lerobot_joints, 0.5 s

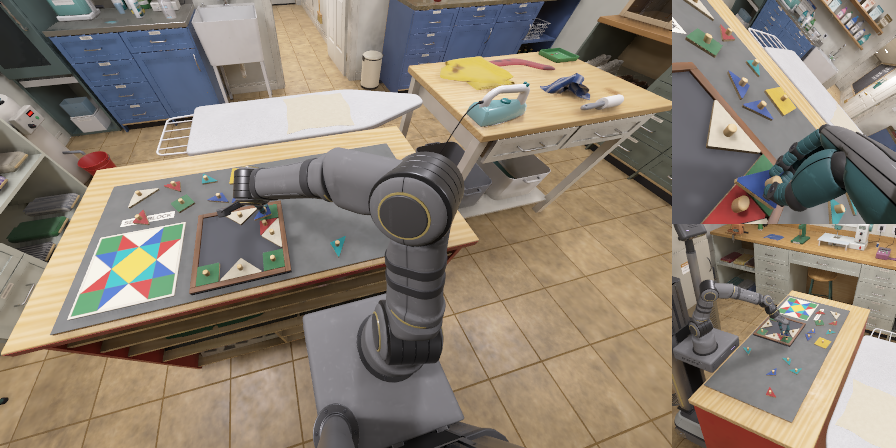R joints 12 17 55 109 -58 41 73, 463 241 73, 2 0 -100, 100 7 2, 7, tips 13 28 105, 18 47 106, 4 48 105. Torso joints 492. Base. Head -14 54. Camera 10 141 574, 56 -14 -81, -25 -97 0
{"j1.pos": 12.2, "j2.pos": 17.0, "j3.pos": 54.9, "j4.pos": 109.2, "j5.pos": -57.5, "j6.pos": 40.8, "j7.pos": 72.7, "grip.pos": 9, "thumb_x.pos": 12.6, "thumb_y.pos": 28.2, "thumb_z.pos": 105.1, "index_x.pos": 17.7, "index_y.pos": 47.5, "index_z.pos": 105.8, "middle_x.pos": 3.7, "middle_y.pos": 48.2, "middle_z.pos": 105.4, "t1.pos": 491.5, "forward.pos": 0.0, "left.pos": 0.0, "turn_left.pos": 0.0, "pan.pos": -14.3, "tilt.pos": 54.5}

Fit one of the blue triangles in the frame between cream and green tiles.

{"j1.pos": -4.9, "j2.pos": 26.8, "j3.pos": 48.8, "j4.pos": 98.0, "j5.pos": -65.5, "j6.pos": 57.8, "j7.pos": 90.8, "grip.pos": 0, "thumb_x.pos": 13.4, "thumb_y.pos": 32.2, "thumb_z.pos": 104.1, "index_x.pos": 17.4, "index_y.pos": 44.1, "index_z.pos": 104.6, "middle_x.pos": 3.8, "middle_y.pos": 47.5, "middle_z.pos": 105.0, "t1.pos": 491.5, "forward.pos": 0.1, "left.pos": -0.1, "turn_left.pos": 0.0, "pan.pos": -14.3, "tilt.pos": 54.4}
